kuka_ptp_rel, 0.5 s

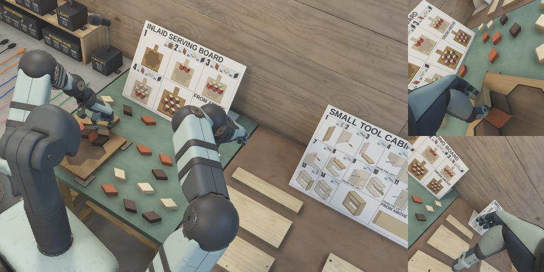R joints 156 12 57 92 62 -27 -11, 504 -61 335, 0 0 -100, 100 0 0, 81, tips 13 -10 103, 18 89 104, 3 90 105, -11 90 102. L joints 139 24 -36 98 -37 -20 -40, 472 412 61, -17 -3 -98, -93 34 15, 15, tips 13 -19 104, 13 -57 105, 6 -38 53, -9 -35 47. Torso joints 688. Base. Camera -114 -440 1145, 55 40 -73, 67 -73 10

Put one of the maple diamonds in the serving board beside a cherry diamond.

L: PTP_REL {A1 -1.20, A2 0.08, A3 0.61, A4 -0.62, A5 0.36, A6 0.76, A7 -0.05}
L: GRIP(0.1)
